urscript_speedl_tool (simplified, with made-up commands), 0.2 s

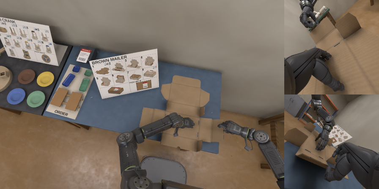R 495 1005 164, -35 92 20, -80 -40 44, 19, tips 14 18 90, 14 61 91, 5 37 62, -8 34 55, -18 33 50. L 294 1085 188, 3 100 1, -100 3 -4, 81, tips 13 9 103, 18 -89 104, 3 -89 105, -11 -90 102, -23 -87 86. Base. Camera 1098, 1 93 36, 100 -1 0

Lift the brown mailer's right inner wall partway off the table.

right: speedl(in_tool([0.038, 0.160, -0.042, 0.00, 0.00, 0.00]), a=5)
right: rq_move(201)
right: set_thumb([0.000, 0.000, 0.000])
right: set_index([0.000, 0.000, 0.000])
right: set_middle([0.000, 0.000, 0.000])
right: set_ring([0.000, 0.000, 0.000])
right: set_little([0.000, 0.000, 0.000])
left: speedl(in_tool([0.000, 0.000, 0.000, 0.00, 0.00, 0.00]), a=5)
left: rq_move(0)
left: set_thumb([0.000, 0.000, 0.000])
left: set_index([0.000, 0.000, 0.000])
left: set_middle([0.000, 0.000, 0.000])
left: set_ring([0.000, 0.000, 0.000])
left: set_little([0.000, 0.000, 0.000])
set_base([0.000, 0.000, 0.00])
